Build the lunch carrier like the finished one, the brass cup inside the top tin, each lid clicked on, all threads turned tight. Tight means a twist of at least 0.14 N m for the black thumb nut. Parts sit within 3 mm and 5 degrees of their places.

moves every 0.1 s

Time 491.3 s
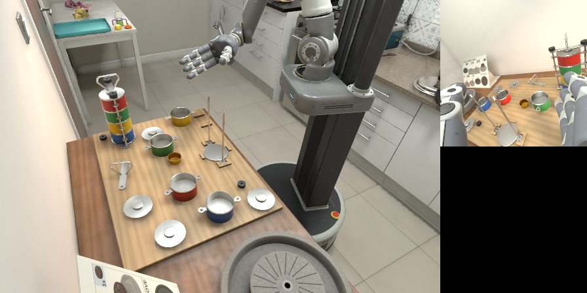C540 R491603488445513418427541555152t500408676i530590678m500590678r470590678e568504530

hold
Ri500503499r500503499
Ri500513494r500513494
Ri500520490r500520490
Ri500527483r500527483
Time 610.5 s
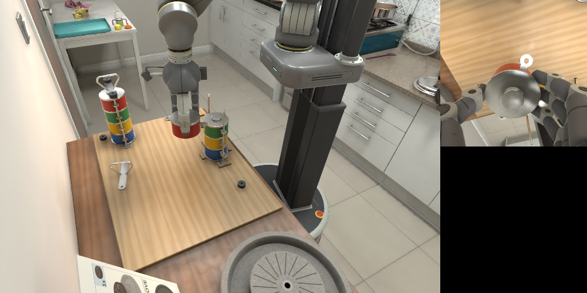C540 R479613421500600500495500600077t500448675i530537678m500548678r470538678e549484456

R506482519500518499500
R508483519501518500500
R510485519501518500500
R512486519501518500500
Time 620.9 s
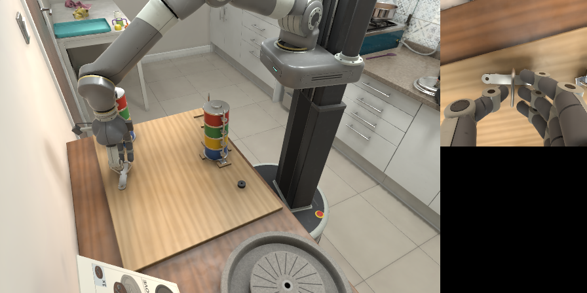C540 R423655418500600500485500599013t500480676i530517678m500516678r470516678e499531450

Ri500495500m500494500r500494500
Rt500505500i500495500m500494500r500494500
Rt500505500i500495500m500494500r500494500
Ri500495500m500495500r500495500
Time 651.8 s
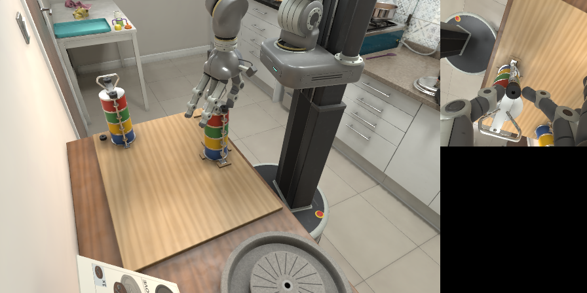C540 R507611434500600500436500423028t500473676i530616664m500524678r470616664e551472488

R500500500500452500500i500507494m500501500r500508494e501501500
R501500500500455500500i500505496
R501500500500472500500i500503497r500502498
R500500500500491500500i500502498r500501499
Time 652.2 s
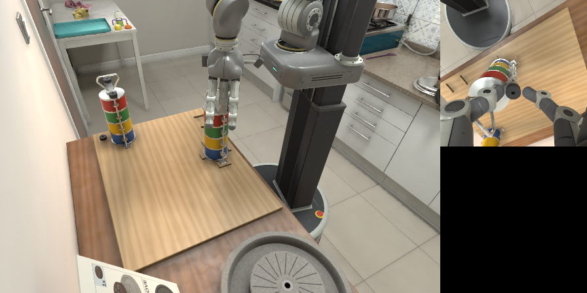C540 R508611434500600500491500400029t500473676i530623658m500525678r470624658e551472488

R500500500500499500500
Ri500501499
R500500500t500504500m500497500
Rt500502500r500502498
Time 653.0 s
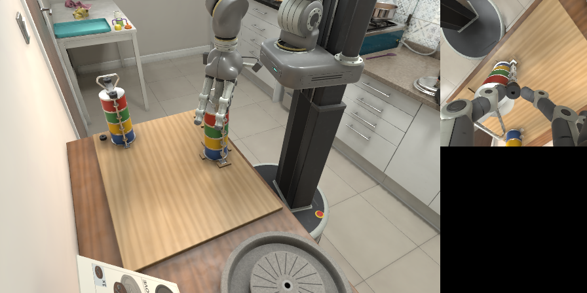C540 R507611434500600500453500411021t500476675i530622659m500521677r470621660e551472487

R500500500500549500500t500514495i500492506m500481492r500493506
R499500500500549500500i500492506r500492506
R500499500500549500500t500514495i500492506m500481493r500494504
R500499500500548500500i500492505r500495503
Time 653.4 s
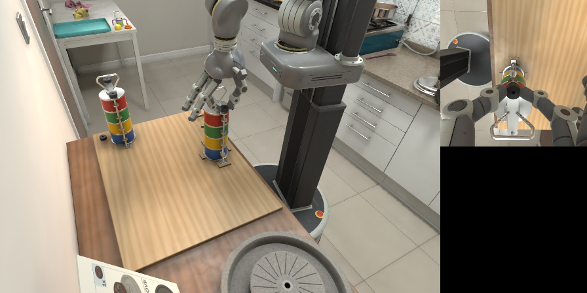C540 R507611434500600500405500467020t500477675i530612667m500520677r470611668e552472486

R500499501500548500500i500492505r500494504
R500500501500549500500i500492505r500493504
R500500501500549500500t500512496i500492505r500493504
R500499501500545500500t500509497i500495503m500486495r500497502
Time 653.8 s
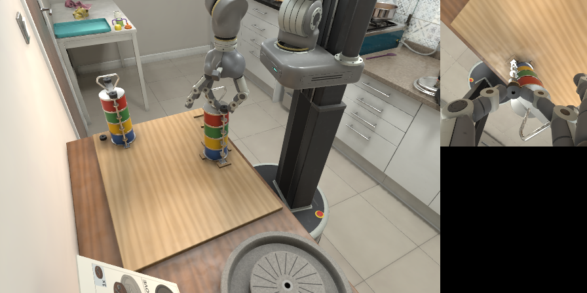C540 R507611434500600500408500540020t500477675i530602673m500520677r470603673e553472485

R500500501500527500500t500503499i500501499m500495499r500502499
R500500500500505500500t500499500i500505497m500501500r500504498
R500500500500480500500t500498500m500502500
R500500500500460500500t500498500m500503500
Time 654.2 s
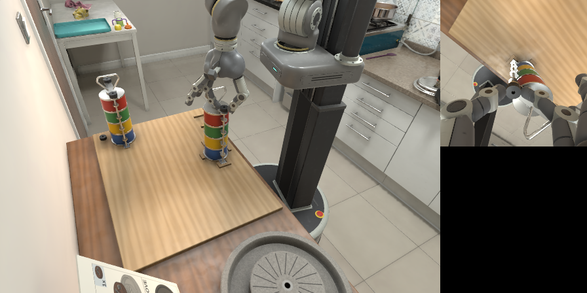C540 R507611434500600500406500534024t500475676i530606671m500522677r470607671e554472485

R500500500500452500500
R500500500500451500500
R500500500500451500500i500502499r500501499
R500500500500451500500t500499500i500510494m500501500r500509493
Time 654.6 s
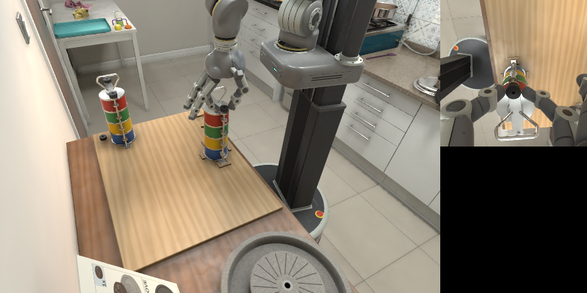C540 R507611434500600500408500461026t500474676i530608670m500524678r470608670e552472486

R500500500500452500500t500498500i500513491r500511492
R500500500500452500500i500512491m500501500r500513490
R500500500500452500500i500508493m500501500r500509493
R500499500500452500500i500506495r500506495
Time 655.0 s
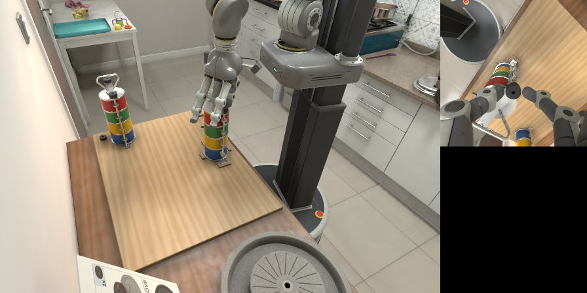C540 R507611434500600500459500409029t500472676i530621660m500525678r470622660e551472487

R500499500500455500500t500504500i500504496m500497500r500504496
R500500500500472500500t500502499i500502499r500502498
R500500500500495500500t500506498i500496503m500490497r500497503
R500500500500520500500t500501500i500501500m500499500r500501499
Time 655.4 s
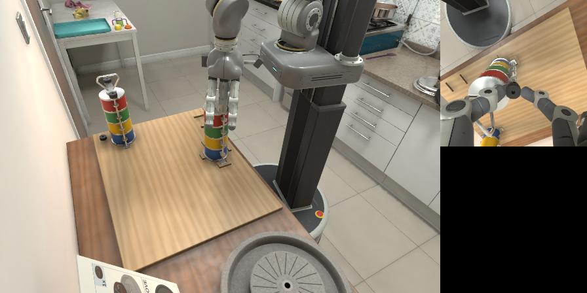C540 R507611434500600500486500401023t500475675i530622659m500521677r470623658e551472488

R500500500500540500500t500506499i500497502m500492498r500497503
R500500500500548500500t500511497i500493505m500485495r500495504
R500500500500549500500t500513495m500480492r500493506
R500500500500548500500i500492506r500492506
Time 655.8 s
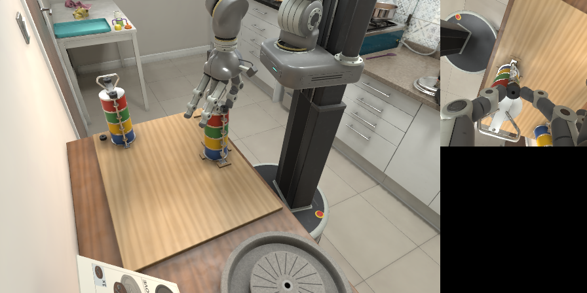C540 R507611434500600500424500435020t500477675i530616663m500520677r470617664e552472487

R500499501500548500500t500513496i500492505m500480493r500492506
R500499501499549500500i500492505r500493505
R500500501500549500500i500492505r500493505
R500500501500548500500i500493504m500482493
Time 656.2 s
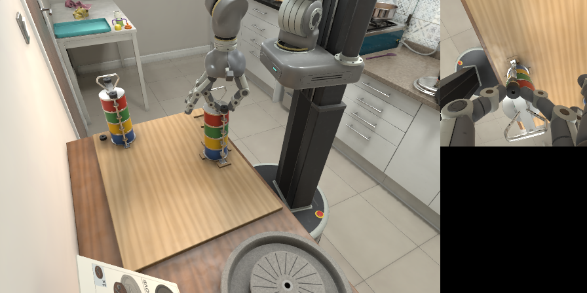C540 R507611434500600500400500504020t500477675i530607670m500520677r470608670e553472486

R500500500500548500500t500511497i500493504m500484494r500497502
R500500501500545500500t500507498i500496502m500489496r500501500
R500500501500528500500t500503499i500501499m500496499
R500500500500506500500t500499500i500504498m500501500
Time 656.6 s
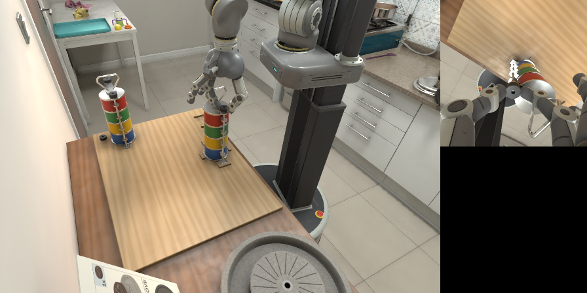C540 R507611434500600500415500553021t500476676i530603671m500521678r470607671e554472485

R500500500500480500500t500498500m500502500
R500500500500460500500t500497500m500503500
R500500500500452500500
R500500500500451500500
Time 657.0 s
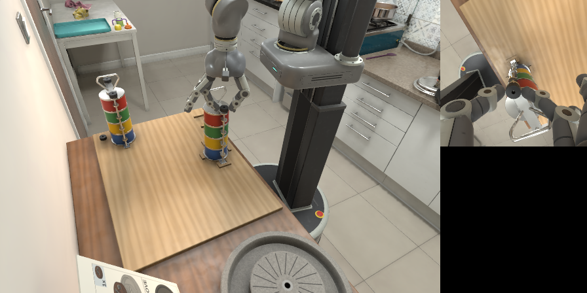C540 R507611434500600500400500497027t500473676i530606670m500524678r470607671e553472486

R500500500500451500500i500506496m500502500r500507495
R500500500500451500500i500511493r500506496
R500500500500452500500i500511493r500512491
R500500500500452500500i500509493m500501500r500508493
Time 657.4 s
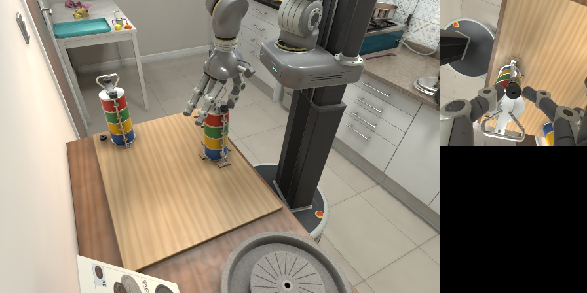C540 R507611434500600500429500430029t500473676i530617663m500525678r470615665e552472487

R500500500500452500500t500499500i500508494
R500500500500451500500i500507495r500505496
R501500500500455500500t500504500m500496500r500510491
R500500500500473500500t500503499m500496499r500510492
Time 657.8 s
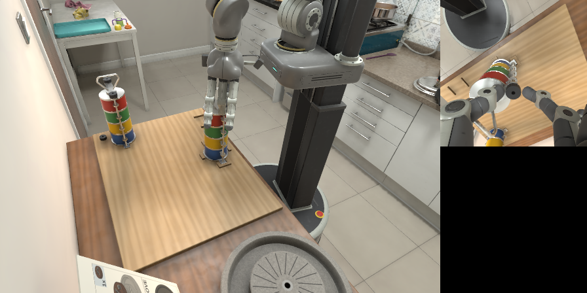C540 R507611434500600500489500401027t500474676i530624657m500524678r470619662e551472488

R500500500500495500500t500507498i500497503m500490497r500504497
R500500500500520500500t500501500i500501499m500498500r500504496
R500499500500540500500t500506499i500499501m500492498r500500499
R500499500500548500500t500511497i500496503m500484495r500497503
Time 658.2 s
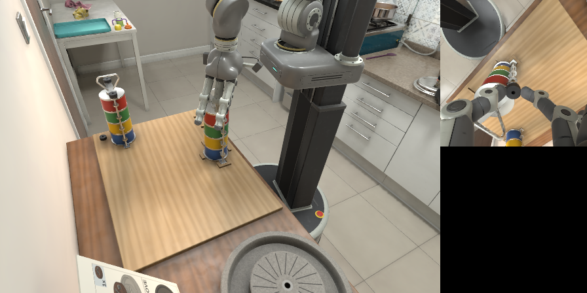C540 R507611434500600500453500412021t500476675i530623658m500521677r470619662e551472488

R500500500500549500500t500513495i500492507m500480492r500494505
R499500500500549500500i500492506r500493505
R499500501500548500500t500513496i500492506m500481493r500493505
R500499501500548500500t500512496i500492506m500482493r500494504
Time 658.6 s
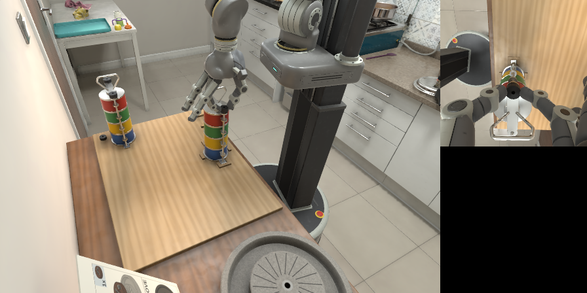C540 R507611434500600500406500467020t500477675i530613666m500520677r470611668e552472487

R500499501500549500500t500513496i500492505m500481493r500493504
R500500501500549500500t500512496i500492505m500482493r500493504
R500500501500549500500t500511496i500495503m500483494r500493504
R500500501500545500500t500508498i500497502m500488496
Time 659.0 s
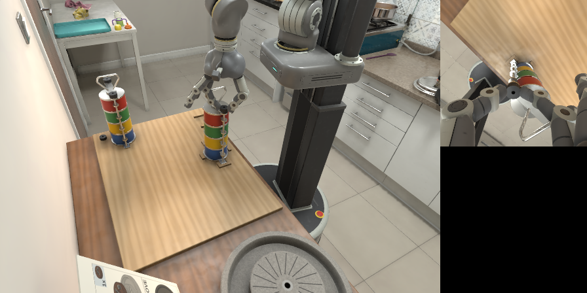C540 R507611434500600500408500540020t500477675i530605672m500520677r470604672e553472486

R500500501500527500500t500503499i500501500m500496499r500501500
R500500501500505500500t500499500i500503498m500501500r500504498
R500500500500480500500t500498500m500502500
R500500500500460500500t500498500i500503498m500503500
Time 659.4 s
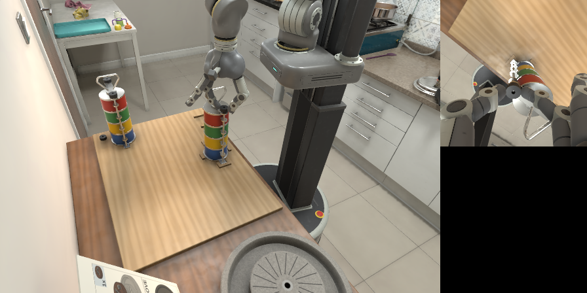C540 R507611434500600500406500534024t500475676i530604673m500522678r470606671e553472486

R500500500500452500500i500504498
R500500500500451500500
R500500500500452500500t500499500i500505496m500501500r500508495
R500500500500452500500i500508494m500502500r500511492
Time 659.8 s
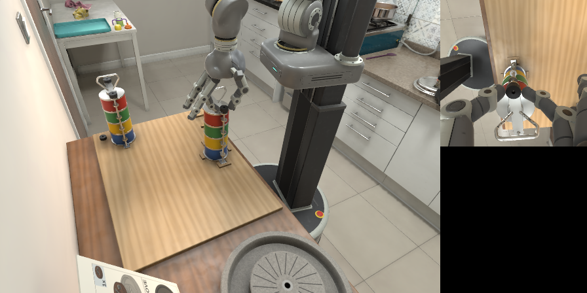C540 R507611434500600500408500461027t500474676i530609669m500524678r470612668e552472487

R500500500500451500500t500499500i500510493r500509493
R500500500500451500500t500499500i500512491r500505496
R500499500500452500500t500499500i500509492r500506495
R500499500500452500500i500506495r500505496
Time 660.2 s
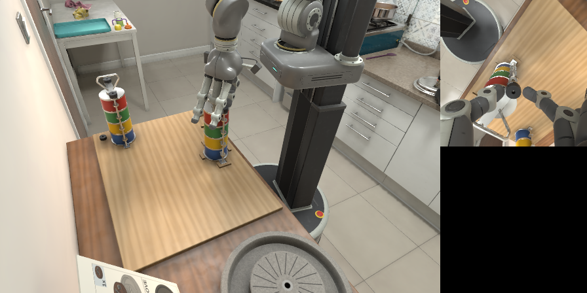C540 R507611434500600500459500409029t500473676i530621661m500525678r470616665e551472488

R501500500500455500500i500504496r500505496
R501500500500472500500r500505496
R500500500i500504496r500505496
Ri500503497r500505495
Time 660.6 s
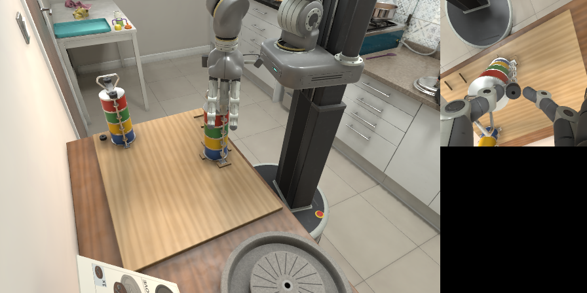C540 R507611434500600500493500400030t500472676i530621660m500525678r470620661e551472488

Rr500505496
Rt500504500m500497500
Rt500502499m500497499
R499500500500504500500t500507498i500501499m500490497r500500499
R499500500500521500500t500512496i500498502m500483494r500496503
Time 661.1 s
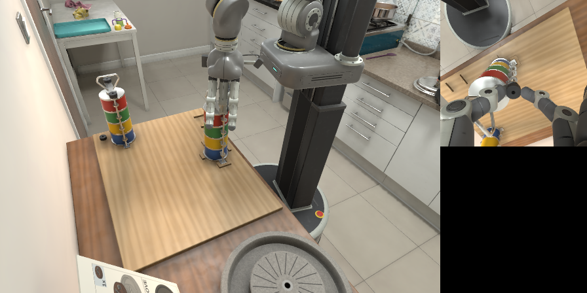C540 R507611434500600500485500401022t500476675i530619662m500521676r470620661e550472488

R500500500500539500500t500500501i500505496m500501501r500503497
R500499500500547500500t500504499i500504497m500494499r500504496
R500499500500549500500t500510497i500499501m500486495r500502498
R499500500500549500500t500513495i500493506m500481492r500497503
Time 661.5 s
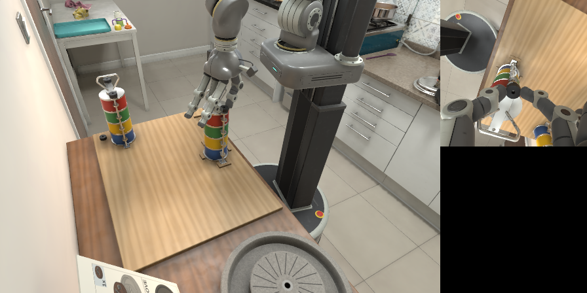C540 R507611434500600500424500435020t500477675i530620661m500520677r470616665e551472487

R500500500500549500500i500491507m500482493r500495504
R500500500499549500500t500514495i500491506m500481493r500495503
R500500501499548500500i500493505r500495503
R500500501500548500500i500492505r500496503
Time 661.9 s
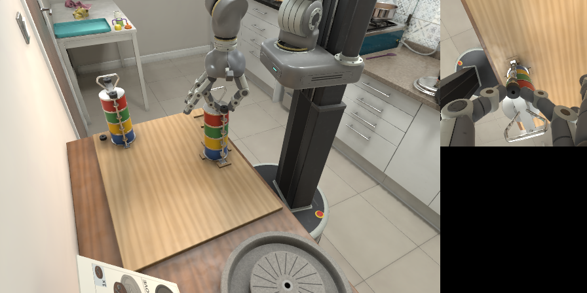C540 R507611434500600500400500504019t500477675i530610669m500520677r470609669e553472486

R500500500500549500500i500492505r500493504
R500500500500545500500t500510497i500496502m500486495r500495503
R500500501500527500500t500503499i500503498m500495499r500500499
R500500500500506500500t500499500i500506497m500501500r500505497
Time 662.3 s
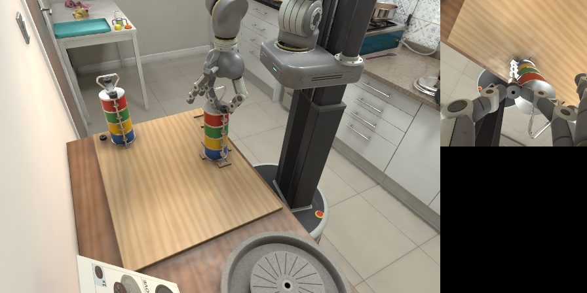C540 R507611434500600500415500553021t500476675i530606671m500520677r470605671e553472486

R500500500500480500500t500498500m500502500
R499500500500460500500t500498500m500502500
R500500500500452500500
R500500500500451500500
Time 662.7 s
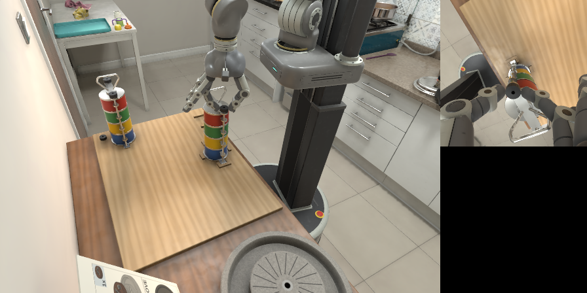C540 R507611434500600500400500497025t500474675i530610669m500523677r470609669e553472486

R500500500500451500500
R500500500500452500500t500499500i500505496m500501500r500506496
R500500500500452500500
R500500500500452500500i500506495m500501500r500506496
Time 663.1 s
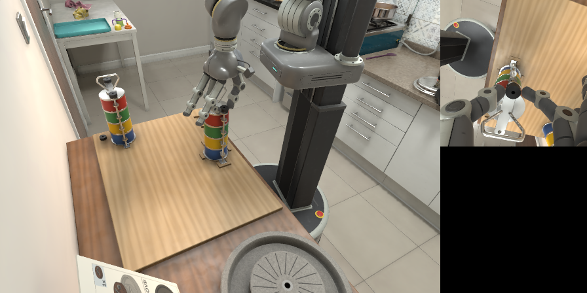C540 R507611434500600500429500430027t500473676i530614666m500523677r470615665e551472487

R500500500500451500500t500499500i500508494m500502500r500506495
R500500500500451500500i500508493
R500500500500455500500t500503501i500508493m500497501r500509492
R500500500500473500500t500503499i500503497m500496499r500508493
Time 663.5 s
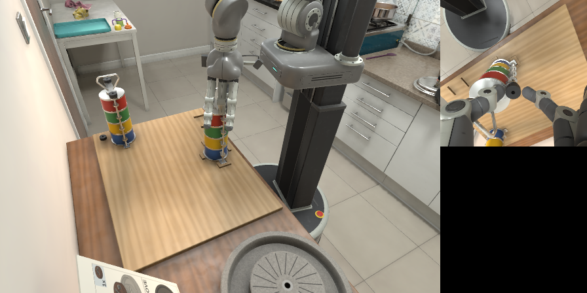C540 R507611434500600500489500401026t500474676i530620661m500523678r470619662e550472488

R500500500500495500500t500502500i500505496m500498500
R500499500500520500500t500504499i500504496m500495499r500504496
R500499500500540500500t500509497i500500499m500488496r500499500
R500500500500548500500t500514495i500494505m500480492r500495504
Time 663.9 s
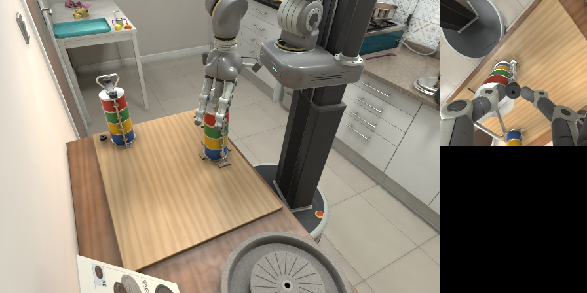C540 R507611434500600500453500412021t500476675i530622659m500520677r470618663e551472488

R500500500500549500500t500514495i500492506m500480492r500494505
R500499500500549500500i500492506r500495504
R500499500500548500500i500492506r500496503
R500500500500548500500i500492505r500496503
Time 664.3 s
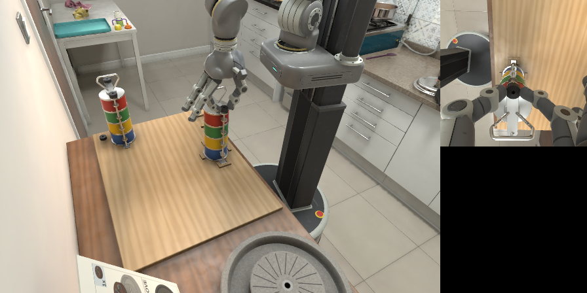C540 R507611434500600500406500467020t500477675i530612667m500520677r470611668e552472487

R500499500500549500500i500492505
R500499500500549500500i500492505
R500500500500549500500i500492505r500498501
R500499501500545500500t500510497i500495503m500486495r500499501
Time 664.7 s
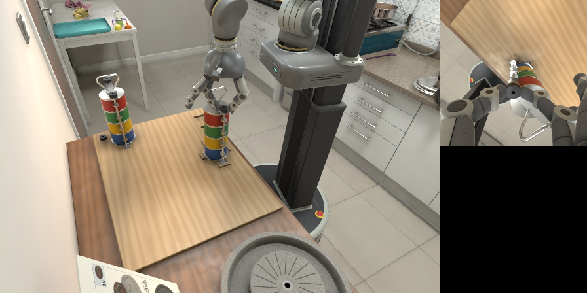C540 R507611434500600500408500540020t500477675i530602673m500520677r470608670e553472486

R500499500500527500500t500503499i500501499m500495499r500501500
R500500500500505500500t500499500i500505497m500501500
R500500500500480500500t500498500m500502500
R500500500500461501500t500498500
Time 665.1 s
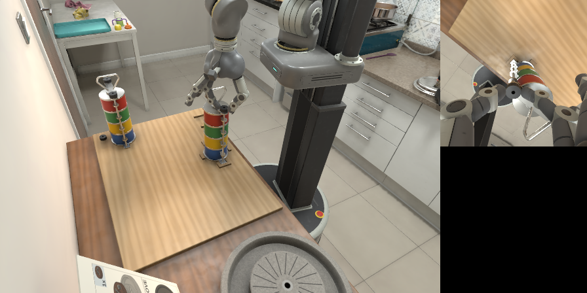C540 R507611434500600500406500534025t500475676i530606671m500522677r470608670e553472486

R500500500500453500500
R500500500500451500500
R500500500500451500500i500502499m500501500r500502498
R500500500500451500500
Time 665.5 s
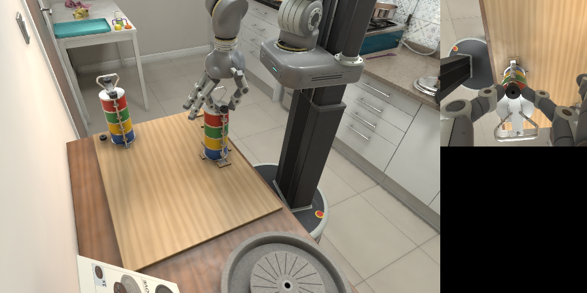C540 R507611434500600500408500461026t500474676i530607670m500523677r470607671e552472487

R500500500500451500500i500506496m500501500r500507495
R500500500500452500500t500499500i500511493m500502500r500507495
R500500500500452500500r500506496
R500500500500452500500t500499500i500508494r500505496
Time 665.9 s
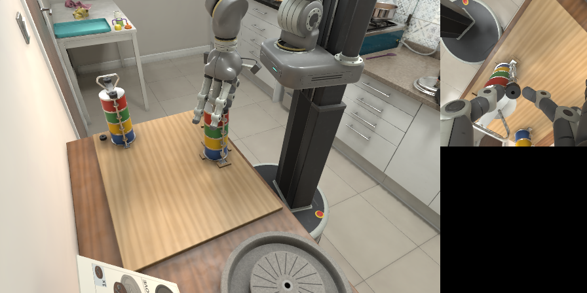C540 R507611433500600500459500409028t500473676i530618663m500525677r470610669e551472488

R500500500500455500500t500503500i500508493m500497500r500515488
R500499500500472500500t500502500i500505495m500498500
R500499500500494500500t500506498i500499500m500491497r500509493
R500500500500520500500t500501500i500502498m500499500r500505495
